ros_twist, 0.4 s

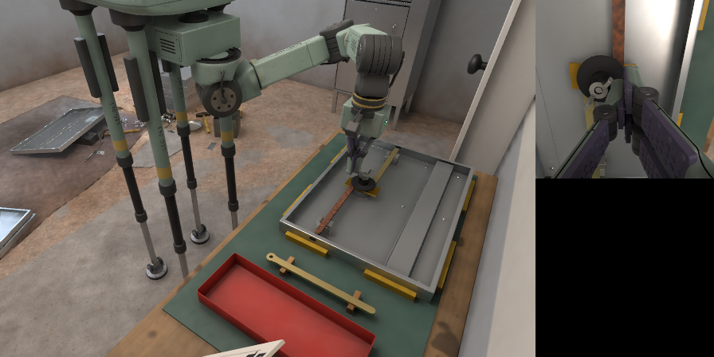R 650 -2 896, 0 0 -100, -100 -10 0, 0. Base. Camera 882 -623 1346, -48 63 -61, 79 62 1

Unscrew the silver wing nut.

twist: {linear: {x: 0.025, y: -0.036, z: 0.047}, angular: {x: 0.01, y: 0.00, z: -0.07}}
gripper: {position: 0.034}
cmd_vel: {linear: {x: 0.000, y: 0.000}, angular: {z: 0.000}}
